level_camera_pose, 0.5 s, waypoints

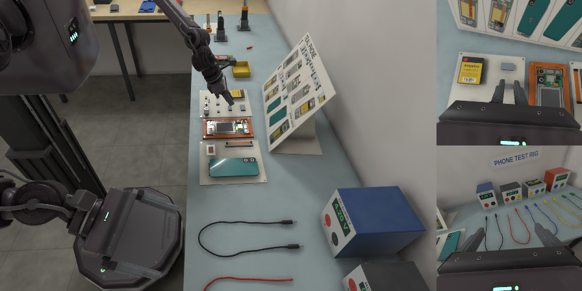R -101 458 196, 88 46 -10, -15 7 -99, 110. L 53 630 850, 51 86 3, 5 1 -100, 19. Base. Camera 681, 0 73 69, 100 0 0
R475615299588546490485507401110 L513658462551586503505501400019 B500500500

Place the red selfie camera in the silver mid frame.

L501660482550586503505500400019
